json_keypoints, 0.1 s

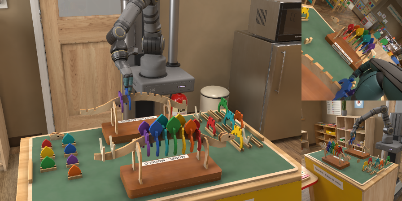R 447 -239 204, 0 0 -100, 100 0 0, 28, tips 13 10 104, 12 64 105, 5 37 56. Base. Camera 1583 -530 653, -87 30 -39, 32 95 0
{"arm": {"points": [446.8, -238.2, 323.6, 422.9, -238.6, 203.6, 471.0, -238.5, 203.7], "thumb": [13.3, 9.9, 104.4], "index": [12.4, 64.4, 105.1], "middle": [5.4, 36.8, 56.2]}, "base": [0.0, 0.0, 0.000]}

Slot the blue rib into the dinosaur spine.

{"arm": {"points": [446.4, -238.0, 315.5, 430.0, -238.5, 195.5, 463.1, -238.4, 195.5], "thumb": [12.9, 16.2, 103.7], "index": [13.5, 58.4, 104.6], "middle": [5.4, 36.7, 56.8]}, "base": [0.0, 0.1, 0.000]}
